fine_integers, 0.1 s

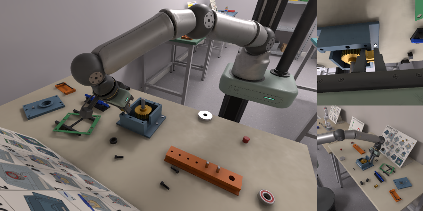R 554 -356 63, -52 0 -86, -1 -100 1, 15. Base. Camera 918 -42 421, -73 -36 -59, -47 88 4
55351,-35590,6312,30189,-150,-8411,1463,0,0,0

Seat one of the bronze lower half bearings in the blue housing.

55419,-35518,6213,30199,-155,-8390,47,-3,-3,0
